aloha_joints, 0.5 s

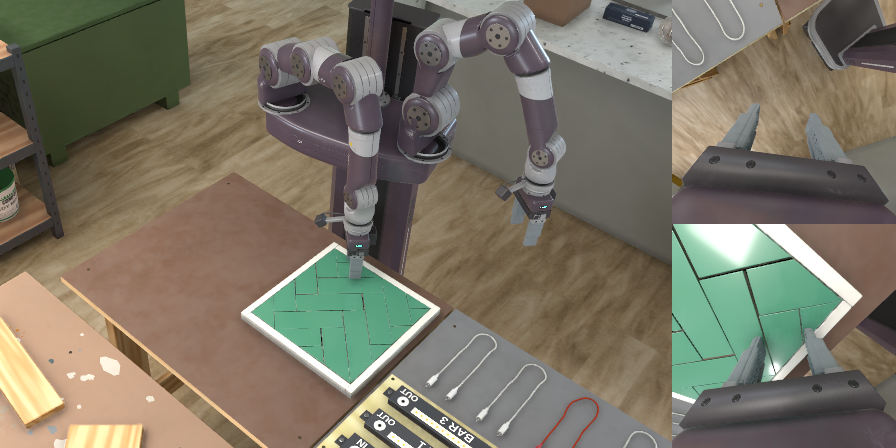R joints -59 61 4 111 1 3 -63, 241 113 41, 0 0 -100, -86 -51 0, 56. L joints 81 0 45 110 1 24 48, 108 469 212, 0 0 -100, -78 -62 0, 66. Torso joints 819. Base. Camera 1523 605 1382, -69 -29 -66, -44 90 6
[1.406, 0.002, 0.785, 1.927, 0.009, 0.422, 0.832, 0.70, -1.029, 1.070, 0.071, 1.939, 0.023, 0.058, -1.096, 0.59, 0.819, 0.000, 0.000, 0.000]

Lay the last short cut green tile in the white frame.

[1.406, 0.002, 0.785, 1.927, 0.009, 0.422, 0.832, 0.70, -1.030, 0.875, 0.045, 2.052, 0.006, 0.167, -1.079, 1.00, 0.819, 0.000, 0.000, 0.000]
